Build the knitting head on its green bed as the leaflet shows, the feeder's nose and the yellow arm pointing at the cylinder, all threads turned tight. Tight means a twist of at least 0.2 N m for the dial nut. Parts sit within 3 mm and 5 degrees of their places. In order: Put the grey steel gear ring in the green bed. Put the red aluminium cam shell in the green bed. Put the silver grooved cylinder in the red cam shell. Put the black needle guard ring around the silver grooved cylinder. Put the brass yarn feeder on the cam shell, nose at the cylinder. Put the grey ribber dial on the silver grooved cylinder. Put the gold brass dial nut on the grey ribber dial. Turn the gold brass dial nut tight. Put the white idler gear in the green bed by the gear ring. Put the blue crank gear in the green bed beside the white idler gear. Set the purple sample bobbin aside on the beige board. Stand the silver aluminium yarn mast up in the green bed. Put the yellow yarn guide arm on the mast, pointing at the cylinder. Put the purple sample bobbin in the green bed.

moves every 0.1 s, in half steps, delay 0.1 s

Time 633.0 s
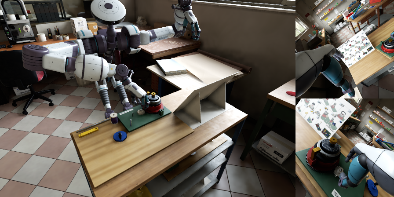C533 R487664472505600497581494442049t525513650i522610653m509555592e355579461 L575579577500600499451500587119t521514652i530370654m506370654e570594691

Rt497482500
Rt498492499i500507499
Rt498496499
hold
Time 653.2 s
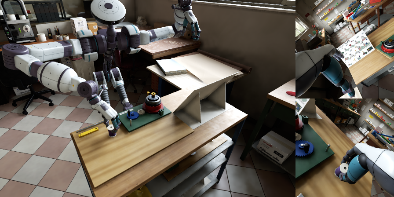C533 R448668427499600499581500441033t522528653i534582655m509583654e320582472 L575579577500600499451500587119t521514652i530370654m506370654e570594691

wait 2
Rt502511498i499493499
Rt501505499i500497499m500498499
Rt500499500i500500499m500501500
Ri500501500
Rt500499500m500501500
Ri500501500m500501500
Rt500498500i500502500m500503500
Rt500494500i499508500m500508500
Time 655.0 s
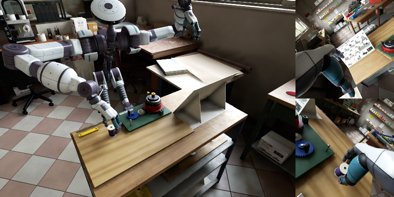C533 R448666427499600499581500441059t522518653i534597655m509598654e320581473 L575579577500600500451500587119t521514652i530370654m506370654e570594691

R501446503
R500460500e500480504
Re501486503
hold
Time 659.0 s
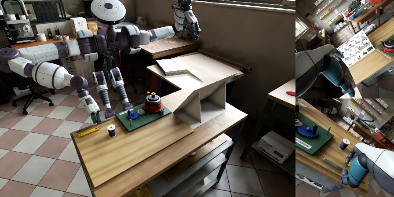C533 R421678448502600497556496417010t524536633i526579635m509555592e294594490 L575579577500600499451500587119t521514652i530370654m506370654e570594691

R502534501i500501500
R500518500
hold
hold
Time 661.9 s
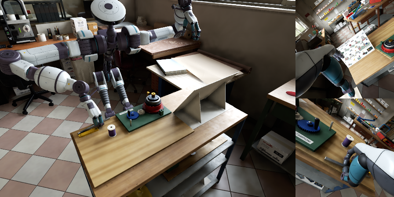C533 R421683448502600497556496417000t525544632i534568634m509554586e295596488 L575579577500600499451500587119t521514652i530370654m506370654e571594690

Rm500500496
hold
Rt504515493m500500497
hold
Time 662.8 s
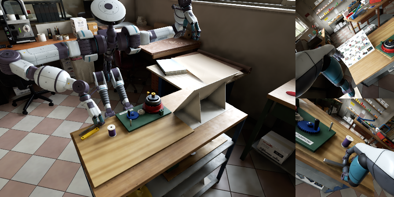C533 R421680448502600497556496417000t524544633i527569636m509556578e294596489 L575579577500600500451500587119t521514652i530370654m506370654e571594690

R537464524t506516492i503487492
R565474541e555476457
R583484554e575474442
R594490563499500502500e597474432
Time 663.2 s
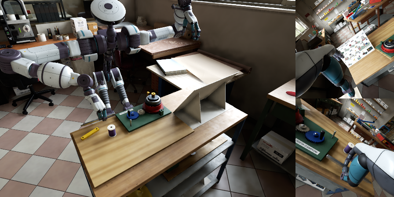C533 R433675455503600497556496417000t526544633i528569635m509556578e304592482 L575579577500600500451500587119t521514652i530370654m506370654e571594690

R596490564e604480433
R592490562e607482439
R586494557e606486447
R560512541e581498463
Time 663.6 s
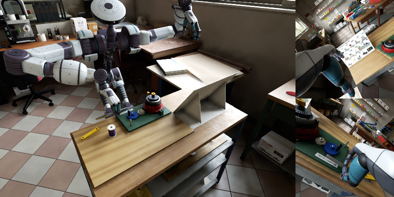C533 R451673468502600496556496417000t526544633i528569635m509556578e325588469 L575579577500600500451500587119t521514652i530370654m506370654e570594691

R530528521e544510481
R506528505e512512492
Re503506499
hold
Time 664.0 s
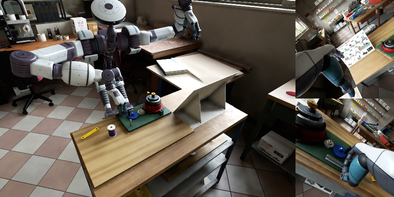C533 R455677470502600497556496417000t526544633i528569635m509556578e331589466 L575579577500600500451500587119t521514652i530370654m506370654e571594690

hold
hold
R498504499
R496506500
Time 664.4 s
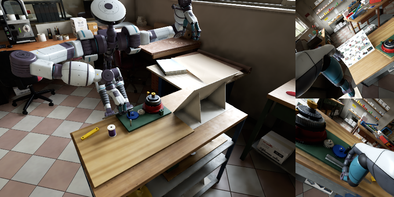C533 R455677470502600497556496417000t526544633i528569635m509556578e331590466 L575579577500600499451500587119t521514652i530370654m506370654e571594690

R496508500
R497508501
R499508502
R500500500
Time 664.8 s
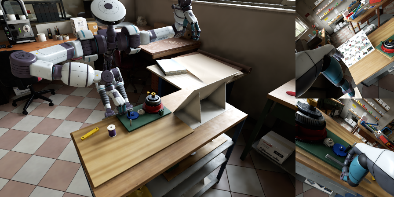C533 R455679470502600496556496417000t526544633i528569635m509556578e331591467 L575579577500600499451500587119t521514652i530370654m506370654e571594690

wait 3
Rt503516493i502486492
hold
Rt503515493i502487492
Rt502507497i501493497
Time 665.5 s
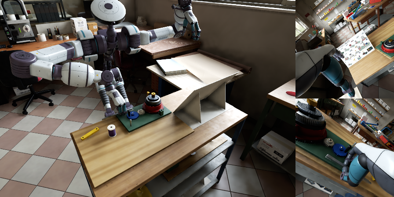C533 R455678470502600497556496417000t526544633i528569635m509556578e331591467 L575579577500600499451500587119t521514652i530370654m506370654e571594690

Rt500500499i500499500
Rt500499500i500501500
Rt500499500
Rt501499500i500501500
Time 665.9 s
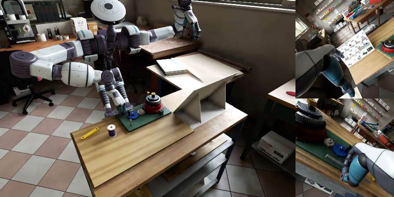C533 R454678470502600497556496417001t526542633i528570636m509556578e331591467 L575579577500600499451500587119t521514652i530370654m506370654e571594690

Rt501498500i500502500
Rt500495500i499506499m500500502
Rt499491500i498512499m500499507
Rt499494500i498509500
Rt499496500i499504500m500500507
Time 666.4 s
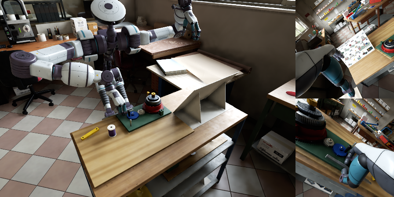C533 R454679470502600497556496417013t525535633i526581635m509555584e331591467 L575579577500600499451500587119t521514652i530370654m506370654e571594690

Rt499499500m500500507
Rt499501500m500499506
R499488502m500499505
R499470502
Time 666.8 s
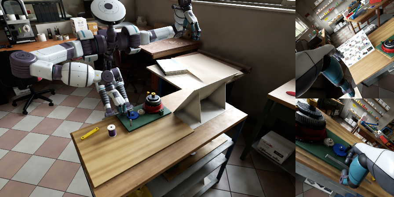C533 R454678471502600497556496417013t524535633i526581635m509554592e330590467 L575579577500600499451500587119t521514652i530370654m506370654e571594690

R499444502t500501500
R498428504e489462510
R498426504500498500500e488456512
R499438502
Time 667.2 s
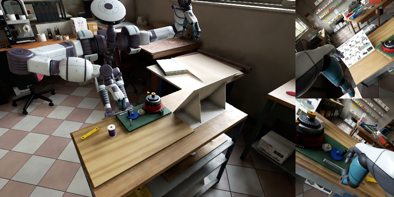C533 R454665471502600496556496417012t524535633i526581635m509554593e328584469 L575579577500600499451500587119t521514652i530370654m506370654e571595690

R500460500
R500482500
R500498500
hold
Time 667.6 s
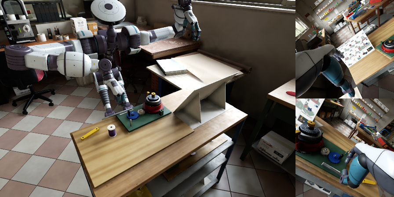C533 R454660471502600497557496418012t524535633i526581635m509554593e327582469 L575579577500600499451500587119t521514652i530370654m506370654e571595690

hold
Rt500499502i499502504m500500501
Rt500490511i498513514m499502516
Rt501477519i500531520m498517542
Rt498460516i504541512m497554555
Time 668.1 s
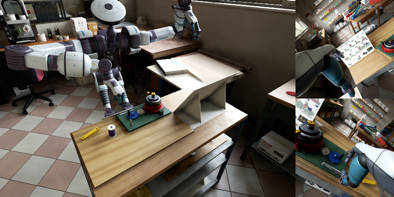C533 R454660471502600497557496418032t525524645i524598651m507557614e327582469 L575579577500600499451500587119t521514652i530370654m506370654e571595690

Rt498465508i506532503m498564541
Rt498477500m500550516
Rt499491498m500528502
Rt499495499m500513500
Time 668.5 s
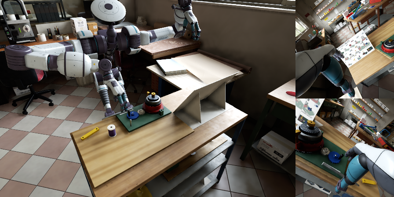C533 R454660471502600497557496418117t522489653i530629653m506624655e327582469 L575579577500600499451500587119t521514652i530370654m506370654e571595690

hold
R494502495t499507501i500493501m500493500
R481506484502502501500t500511501i500489501m500489499
R462514473t500513501i500488501m500489500
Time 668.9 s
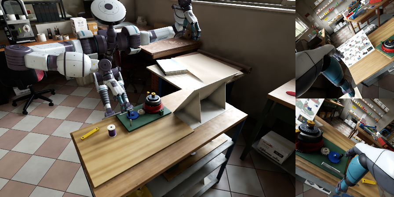C533 R453660470502600497556497417108t522494653i530622655m506622654e325582470 L575579577500600499451500587119t521514652i530370654m506370654e571595690

R447520462504502502500t500511500i500489500m500491500e439518527
R443522461504500502500t500511500i500490500m500491500e437516531
R452516465504500502500t500511500i500490500m500490500
R471512478t500511500i500490500m500489500
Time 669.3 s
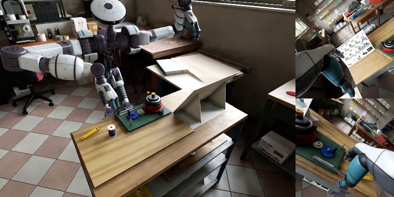C533 R442664463501600499556499417081t522508653i530608655m506610654e313586476 L575579577500600499451500587119t521514652i530370654m506370654e570594691

Rt500511500i500489500m500489500
R499500497t500511500i500489500m500489500
Rt500509500i500489500m500489500
Rt500509500i500489500m500489500
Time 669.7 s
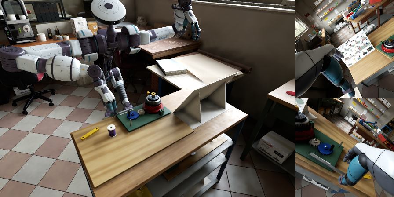C533 R441665462500600500556500417053t522521653i530594655m506596654e312587477 L575579577500600499451500587119t521514652i530370654m506370654e570594691

Rt500509500i500489500m500489500
R500504500t500509500i500495500m500494500
R501524503500504500500t500503500i500495500m500495500
R500546504502508501500t500503500m500496500
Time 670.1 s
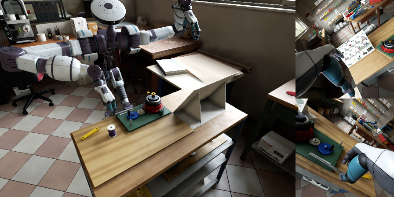C533 R441666462500600499555499417034t522531653i530584655m506585654e312587476 L575579577500600499451500587119t521514652i530370654m506370654e570594691

R500554504t500499500i500499500m500499500e514518489
R499544502t500505499i500496499m500499499e508514493
R497524501t500501500i500499500m500499500e505508498
R500508500t500501500i500499500m500499500e503502499
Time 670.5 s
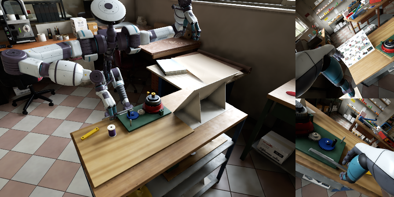C533 R440675462500600501553501415028t522533653i530581654m506583654e314590475 L575579577500600500451500587119t521514652i530370654m506370654e570594691

R500500500t500504499i500498499m500498500
Rt500501500i500499500m500499500
Rt500503500i500496500m500496500
Rt500502501i500498501m500496501
Rt500503500i500496500m500496500
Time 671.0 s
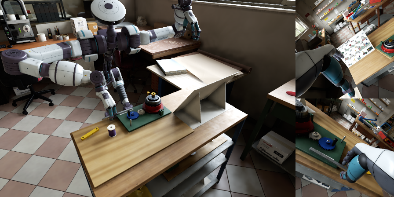C533 R441675462500600500553500415023t522535653i530578654m506580654e314590475 L575579577500600499451500587119t521514652i530370654m506370654e571594690

Rt499504500i500495500m500495500
Rt499504500i500495500m500494500
Rt500504500i500495500m500495500
Rt500504500i500495500m500495500
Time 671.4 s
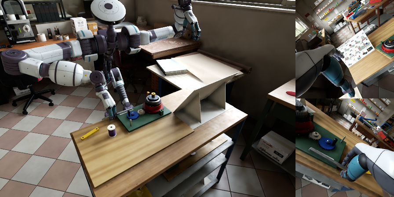C533 R441675462500600500553500415013t521540653i530573655m506573655e314590475 L575579577500600499451500587119t521514652i530370654m506370654e571594690

Rt500504500i500495500m500495500
Rt500504500m500495500
Rt500499500i500500499m500497500
Rt501507498i500495498m500498499
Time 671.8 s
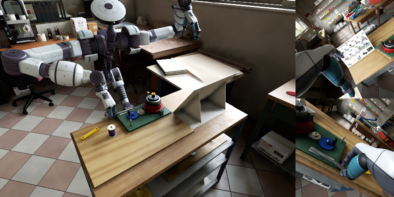C533 R441675462500600500553500415007t521542654i530569655m506569655e314590475 L575579577500600499451500587119t521514652i530370654m506370654e571594690

Rt501515495i500490496m500497497
Rt502520493i499487495m500495496
hold
Rt502518494
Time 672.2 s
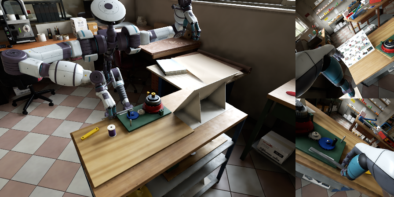C533 R440675462500600500553500415005t521544653i530568654m506569654e314590475 L575579577500600499451500587119t521514652i530370654m506370654e571594690

hold
hold
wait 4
R500480500
R500458500
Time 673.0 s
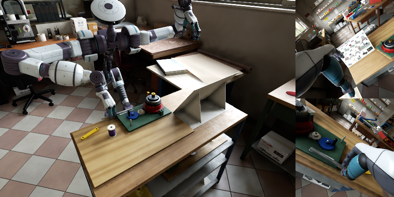C533 R440674462500600501553500415004t521544653i529568654m505569654e314590475 L575579577500600500451500587119t521514652i530370654m506370654e571594690

R502440501498496504500
R504436502494490508500e501462503
R507432503489482515500
R512432503486476520500
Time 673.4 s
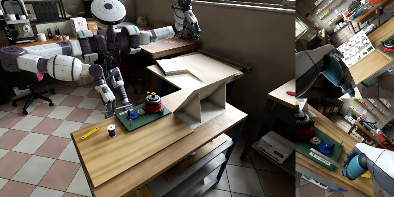C533 R441662462495600496559500419004t521544653i529568654m505569654e314583476 L575579577500600499451500587119t521514652i530370654m506370654e571595690

R524438505485472522500
R537448506484470521500
R550456506482472520500e573450476
R558462507480472519500e577446476
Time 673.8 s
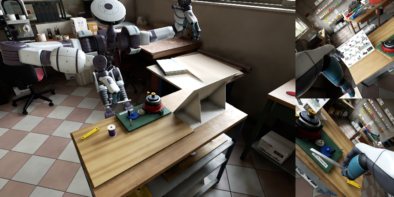C533 R447650463483597482574501432004t521544653i529568654m505569654e324574472 L575579577500600500451500587119t521514652i530370654m506370654e571595690

R563464507478472519500e583448479
R560466508477472516500e576456484
R560466508477472516500e572458487
R558466509476470513500e567460493
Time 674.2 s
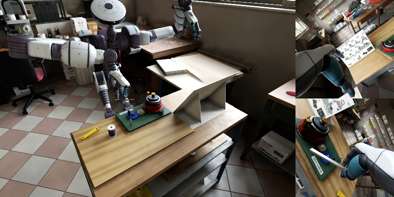C533 R459643463476590463585501448004t521544653i529568654m505569654e340565468 L575579577500600500451500587119t521514652i530370654m506370654e571594690

R558466509476470513500
R556466508475472511500
R556468508473472510500
R556468508474472508500
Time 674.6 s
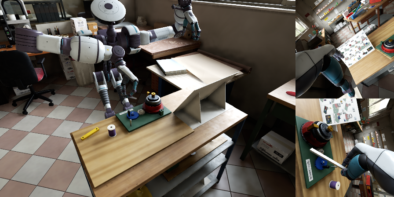C533 R471636464478579443594502466004t521544653i529568654m505569654e353558468 L575579577500600500451500587119t521514652i530370654m506370654e571594690

R556468508474470508500e547470504
R556468508473470505500e541470506
R554468507472470504500
R552468506472472503500
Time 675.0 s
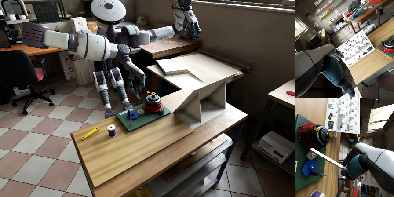C533 R483629465488566426599502486004t521544653i529568654m505569654e362552468 L575579577500600500451500587119t521514652i530370654m506370654e570594690

R553468505473472501500e521516492
R553470505473472501500e517530486
R551472504472470498500e515520491
R554468503472470498500
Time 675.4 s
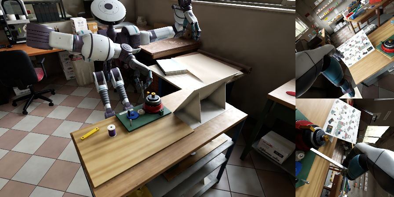C533 R494622465504550414600502506004t521544653i529568654m505569654e366555467 L575579577500600499451500587119t521514652i530370654m506370654e571594690

R553468505473470496500
R551470504472470494500t501518494m501495498
R549472503473470492500
R547476502473470492500e504516495
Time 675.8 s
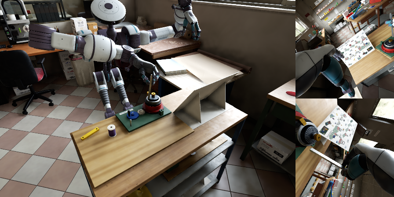C533 R506614466524532408597502526004t521544653i529568654m506569654e368556466 L575579577500600499451500587119t521514652i530370654m506370654e570594691

R541488501474470490500
R535506501474470490500
R525540498475472488500
R515572496477472487500e480604471
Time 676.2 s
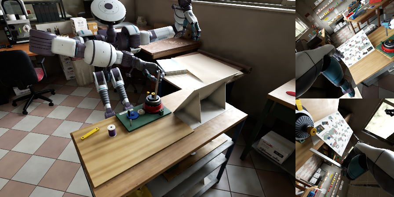C533 R515614466543513411590502544004t521544653i529568654m506569654e368565463 L575579577500600499451501587119t521514652i530370654m506370654e571594690

R504588495481476489500e479610475
R497578497484480491500e475596482 Le500500500
R496550500490488493500
hold
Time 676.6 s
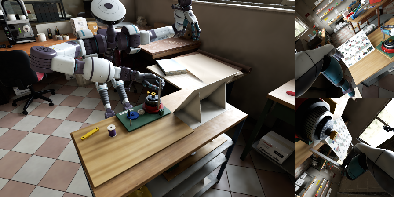C533 R516629466555501417583502555004t521544653i529568654m506569654e364583459 L575580576500600500451500587119t521514652i530370654m506370654e570594690

R500498500498498499500
R500500500
hold
hold
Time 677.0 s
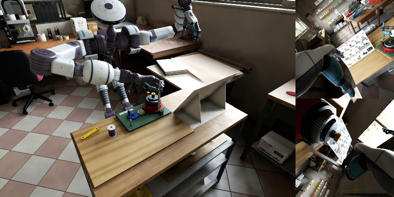C533 R516628466556500417583502556004t521544653i529568654m506569654e363584459 L575579577500600499451500587119t521514652i530370654m506370654e570594691

R504500502
R509500504502500501500
R511500505
R511502505502500501500
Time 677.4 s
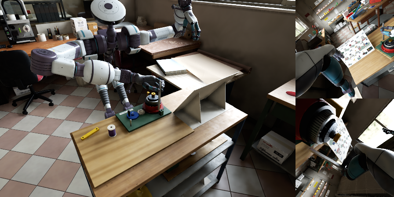C533 R517629466556501417583502556004t521544653i529568654m506569654e365584459 L575579577500600499451500587119t521514652i530370654m506370654e570594690

R510502507
R510502507503500499500
R509500504
R509502504
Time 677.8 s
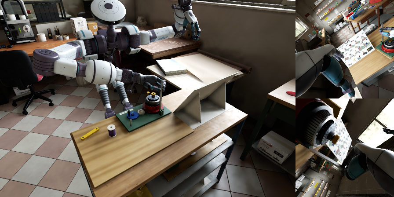C533 R519629468556502417583501556004t521544653i529568654m506569654e367584459 L575579577500600500451500587119t521514652i530370654m506370654e570594690

R511502505502500501500
R510502507
R506504505502500501500
R503508503e511498501
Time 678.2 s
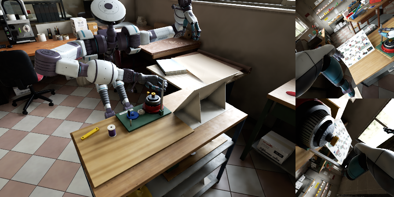C533 R521630469556503417583501556004t521544653i529568654m506569654e369584459 L575579577500600499451500587119t521514652i530370654m506370654e571594690

R502510501
R502510501
R500512500
R500512500
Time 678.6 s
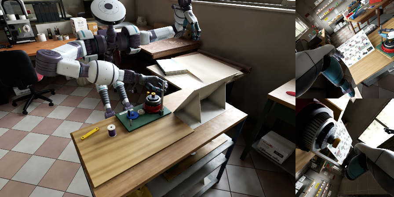C533 R521632469556503417583501556004t521544653i529568654m506569654e370585459 L575579577500600499451500587119t521514652i530370654m506370654e571594690

R500512500
R500512500
R500512500
R500512500
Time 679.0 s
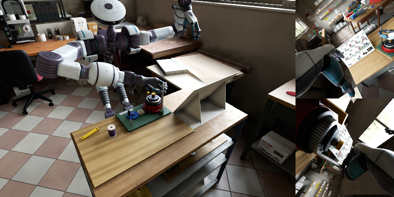C533 R521634469556503417583501556004t521544653i529568654m506569654e371588458 L575579577500600499451500587119t521514652i530370654m506370654e571594690

R500512500
R500512500
R500512500
R500510500
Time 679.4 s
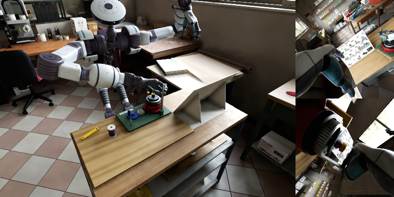C533 R521637469556504417583501556004t521544653i529568654m506569654e371590458 L575579577500600499451500587119t521514652i530370654m506370654e571594690

R500510500e504500500
R500512500
R500512500
R498512499
